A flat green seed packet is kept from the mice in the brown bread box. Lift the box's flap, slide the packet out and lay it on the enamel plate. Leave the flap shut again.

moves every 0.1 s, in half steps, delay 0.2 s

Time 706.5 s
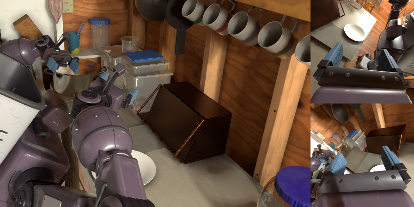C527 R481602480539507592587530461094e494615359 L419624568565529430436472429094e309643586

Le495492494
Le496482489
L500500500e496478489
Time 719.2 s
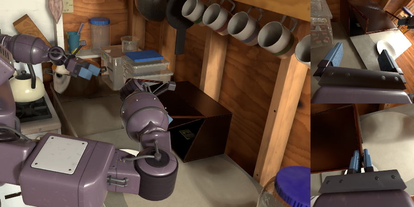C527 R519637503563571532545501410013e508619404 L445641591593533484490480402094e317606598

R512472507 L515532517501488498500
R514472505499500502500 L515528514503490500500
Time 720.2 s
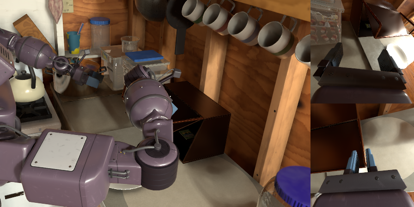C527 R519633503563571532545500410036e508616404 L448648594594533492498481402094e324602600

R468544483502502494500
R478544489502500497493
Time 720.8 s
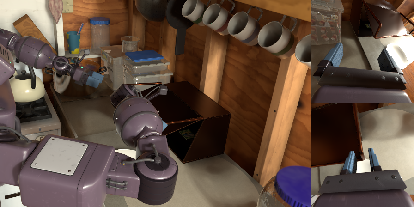C527 R514646500566568532544500410028e508623402 L449648594594533492498481402094e324602600

R514514505 L500500500
hold
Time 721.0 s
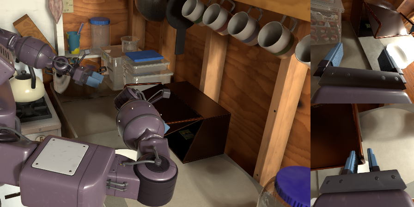C527 R516649501566568532544500410028e508625402 L449648594594533492498481402094e324602600

hold
R499500502500500500481
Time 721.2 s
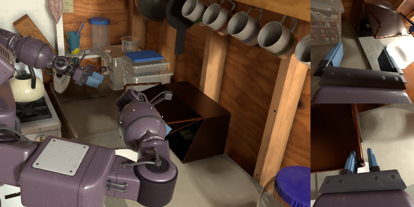C527 R517649501566568532544500410028e508625402 L449648594594533492498481402094e324602600

hold
hold
hold
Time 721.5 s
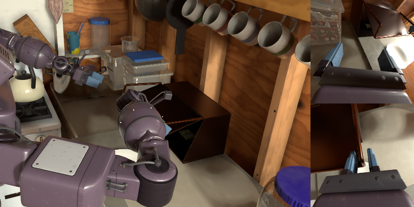C527 R517649502566568532544500410028e508625402 L449648594594533492498481402094e324602600

hold
hold
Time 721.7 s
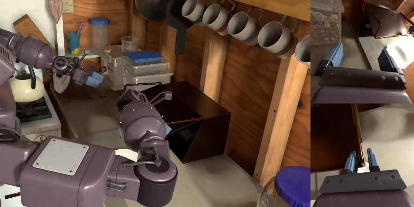C527 R517649502566568532544500410014e508625402 L449648594594533492498481402094e324602600

hold
hold
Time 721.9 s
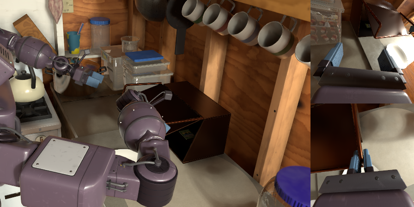C527 R517649502566568533544501410010e508625402 L449648594594533492498481402094e324602600

R502484501
R504466501497500500500
R508444503498500503500
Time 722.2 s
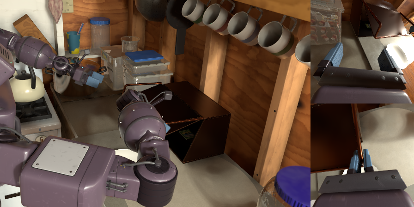C527 R517649502565568533544501410011e508625402 L449648594594533492498481402094e324602600

R511434506496500505500
R520426510496500505500
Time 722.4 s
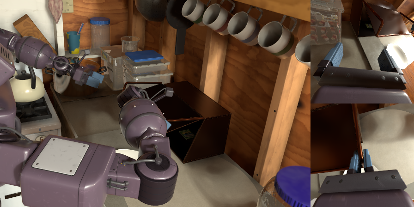C527 R518642502564570532544501410010e508622403 L449648594594533492498481402094e324602600

R527424513496500505500
R531428516498500506500
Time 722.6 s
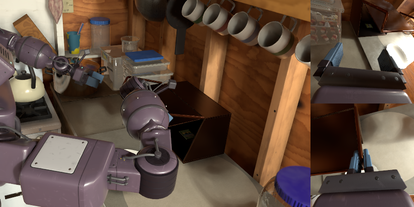C527 R520634503562572531544500410011e508618404 L449648594594533492498481402094e324602600

R532436517498502506500
R529452515
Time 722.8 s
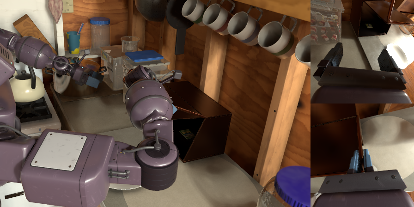C527 R523627505560574530545500411010e508613406 L449648594594533492498481402094e324602600

R523464510499502502500
R512480504
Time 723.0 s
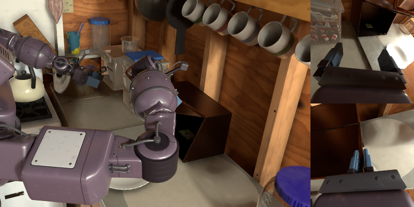C527 R526623507559575530545500410010e508610408 L449648594594533492498481402094e324602600

hold
hold
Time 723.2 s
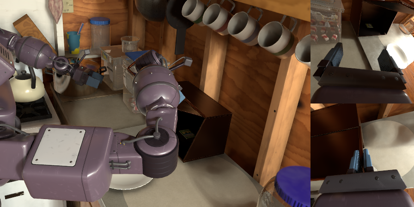C527 R527621507559576529544500410011e508609409 L449648594594533492498481402094e324602600

hold
hold
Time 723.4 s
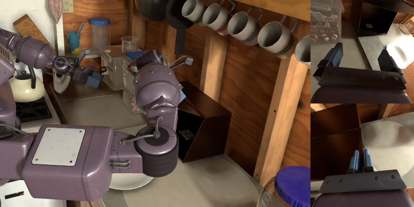C527 R527621507559575530545500410010e508609409 L449648594594533492498481402094e324602600

hold
L505504496
L512508494502500501500
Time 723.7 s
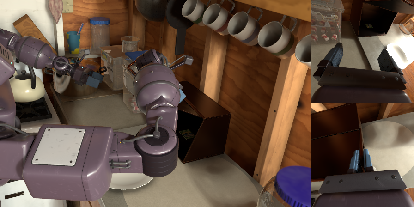C527 R527621507559575529544500410010e508609409 L449648594594533492498481402094e324602600

L514508495503498502500
L511508498
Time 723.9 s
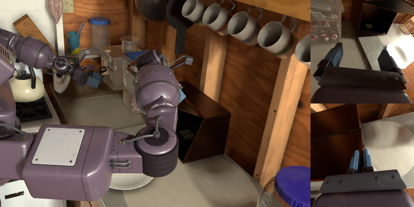C527 R527621507559575529544500410010e508609409 L449648594594533491498481402094e326601600

L508508499500498503500
L510510497500498503500
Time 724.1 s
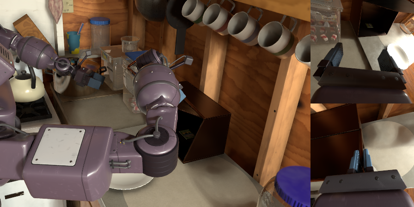C527 R527621507559575529544500410010e508609409 L451649594594534493499483402094e328599601

L511508496503498502500
L516514495502498504500
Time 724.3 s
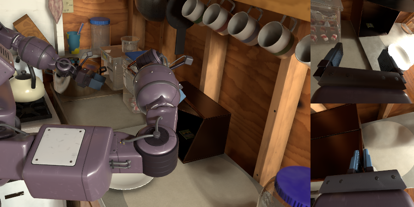C527 R527621507559575529544500410010e508609409 L452650593593535493499483402094e330599601

L522516494502498504500
L526520492504498505500
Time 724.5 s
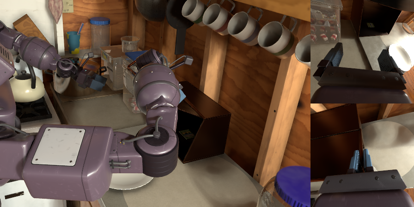C527 R527621507559575529544500410010e508609409 L454652593593536494500484401094e332599602

L524522491505496506500
L526520489504496505500
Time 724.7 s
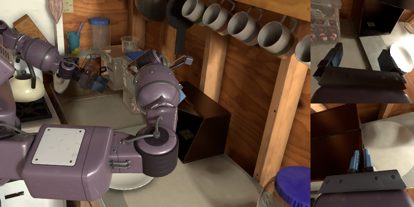C527 R527621507559575529544500410010e508609409 L456653592593537495501484401094e336600603

L532526487505496506500e539524515
L552542484507494510500
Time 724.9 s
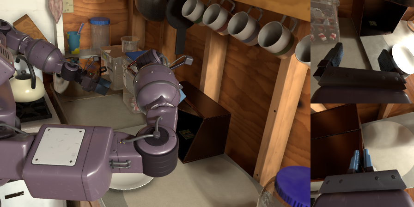C527 R527621507559575529544500410010e508609409 L459656591592540497503486401094e339601605

L570556478509492514500
L579560475511492516500
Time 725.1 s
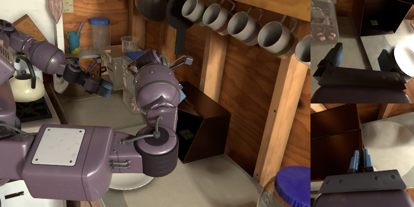C527 R527621507559575529544500410010e508609409 L465660589590543500506489401094e346605606

L577558471511490516500
L578552464509488514500
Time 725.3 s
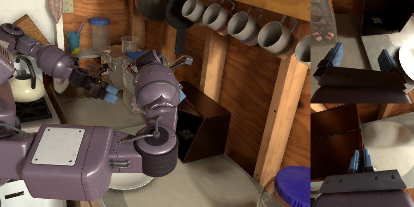C527 R527621507559575529544500410010e508609409 L473667586587548505509493401094e357609608

L577544455507486510500
L574534446504482508500
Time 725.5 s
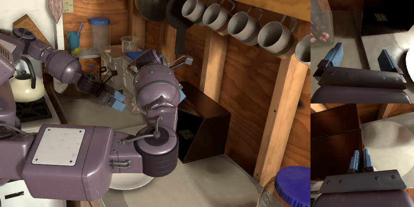C527 R527621507559575529544500410010e508609409 L480672584585552509512497401094e369614608

L571524436501480506500
L571518431500480503500
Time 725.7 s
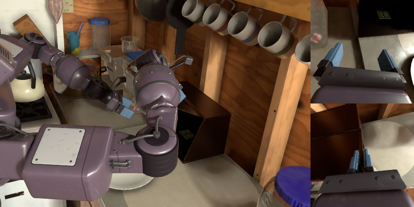C527 R527621507559575529544500410010e508609409 L488676578583554515518499402094e381618606

L569518432499478502500
L571516433499478502500
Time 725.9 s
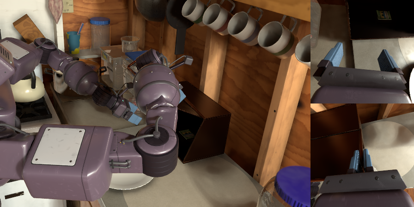C527 R527621507559575529544500410010e508609409 L496678571580556521525500403094e392623603

L573514440500480503500
L574514456502486501500
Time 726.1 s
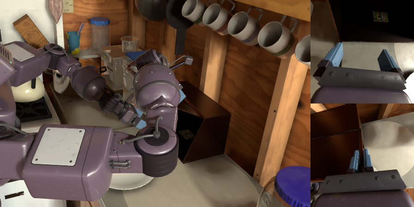C527 R527621507559575529544500410010e508609409 L505681562577557529535500406094e403627598

L574514476500492500500
R502498501 L574512496500496500500
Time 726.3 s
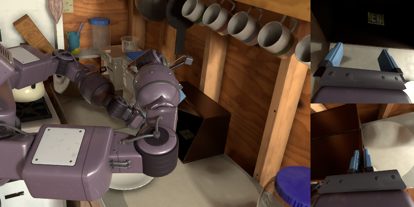C527 R527621507559575529544500410010e508609409 L513683557575557533541500409094e413630592

L570512508500498500500
L559510512
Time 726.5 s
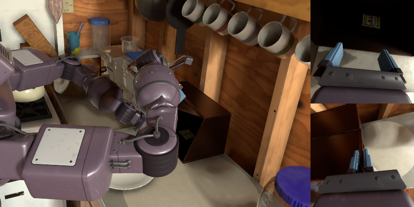C527 R527621507559575529544500410010e508609409 L522684556574557535542500409094e419632587

R500498500 L543506510
L521502506
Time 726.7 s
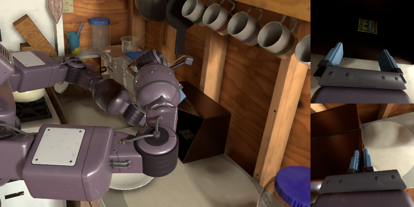C527 R527621507559575529544500410010e508609409 L527685556574558535543500410094e423633583

L505500504
hold
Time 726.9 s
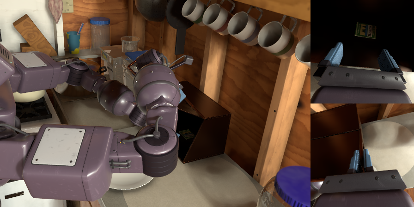C527 R527621507559575529544500410010e508609409 L531686557574558535543500410094e424634582

hold
L500502500
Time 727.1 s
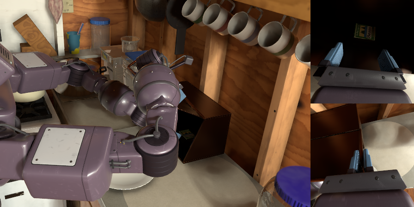C527 R527621507559575529544500410010e508609409 L531685557574557535543500409094e424633582

L500506500
L500508500
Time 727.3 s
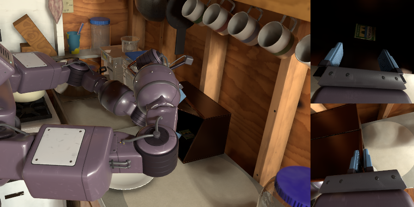C527 R527621507559575529544500410010e508609409 L531686557574557535543500409094e424634582

L500510500
L500510500
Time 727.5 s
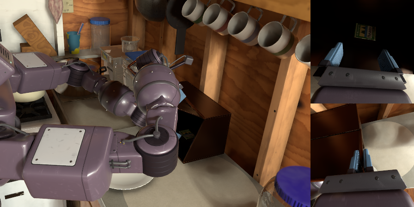C527 R527621507559575529544500410010e508609409 L531687558574557535543500409094e424634582

L500510500
L500510500
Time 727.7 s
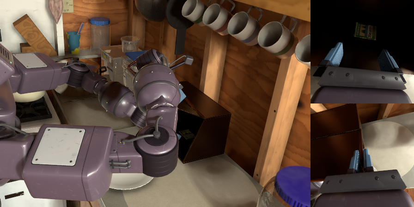C527 R527621507559575529544500410010e508609409 L531688558574557535542500409094e424635581

R498498499500500500500 L500500500
hold
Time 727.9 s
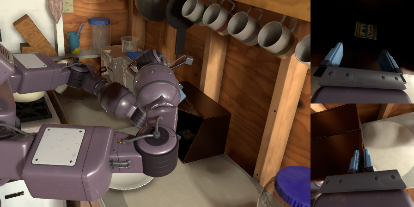C527 R527621507559575530545501410010e508609409 L531688557574557535542500409094e424635581

hold
hold
hold
